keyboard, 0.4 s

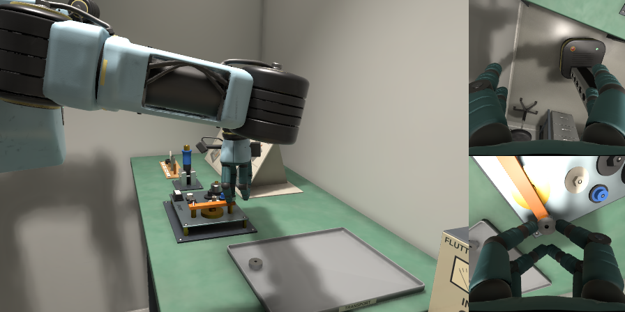R 14 298 770, 5 100 -1, 18 0 98, 19, tips 18 -18 130, 19 17 131, -19 6 127, -19 -6 127. L -405 100 1032, 0 100 0, 58 0 -81, 112, tips 19 66 131, 19 -66 131, -19 -66 131, -19 66 131. Base. Camera 373, 0 26 97, 100 -2 0

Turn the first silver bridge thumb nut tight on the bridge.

R> a9 f1 s10 e46 x15
